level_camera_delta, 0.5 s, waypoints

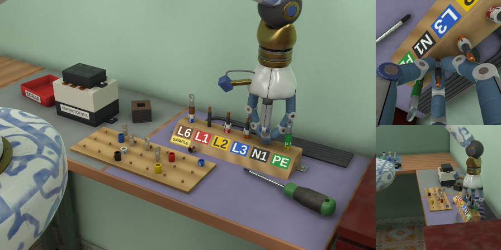R 157 474 826, 0 100 0, 31 0 95, 7, tips 0 -12 146, 10 6 145, -10 6 145. Base. Camera 1243, 0 48 88, 100 -1 0

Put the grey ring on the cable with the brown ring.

R500496500500500500505t500497499i502501500m499501500 B500500500
